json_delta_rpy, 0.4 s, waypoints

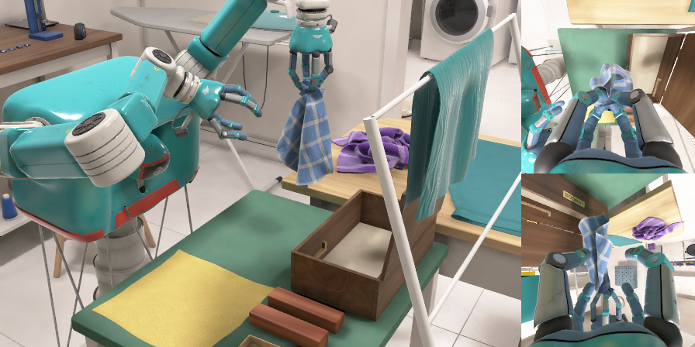R 360 55 283, 60 59 -54, -22 77 60, 65, tips 0 -39 123, 39 0 123, 0 39 123, -39 0 123. L 459 143 345, 0 0 -100, 72 70 0, 8, tips 0 10 122, 7 0 122, 0 -11 122, -9 0 122. Base. Camera 1025 -934 737, -48 76 -44, 85 53 -1

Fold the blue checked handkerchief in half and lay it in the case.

{"right": {"position": {"x": 14.3, "y": 5.1, "z": -10.0}, "rotation": {"roll": 2.0, "pitch": -1.5, "yaw": 3.7}, "grip": 0.49, "thumb": {"thumb_x": 0.0, "thumb_y": 1.2, "thumb_z": 0.0}, "index": {"index_x": -1.1, "index_y": 0.0, "index_z": 0.0}, "middle": {"middle_x": 0.0, "middle_y": -1.1, "middle_z": 0.0}, "ring": {"ring_x": 1.1, "ring_y": 0.0, "ring_z": 0.0}}, "left": {"position": {"x": -0.1, "y": 0.0, "z": 0.1}, "grip": 0.00, "thumb": {"thumb_x": 0.0, "thumb_y": -20.1, "thumb_z": -13.9}, "index": {"index_x": -27.3, "index_y": 0.0, "index_z": -21.7}, "middle": {"middle_x": 0.0, "middle_y": 27.4, "middle_z": -20.8}, "ring": {"ring_x": 28.4, "ring_y": 0.0, "ring_z": -22.8}}}
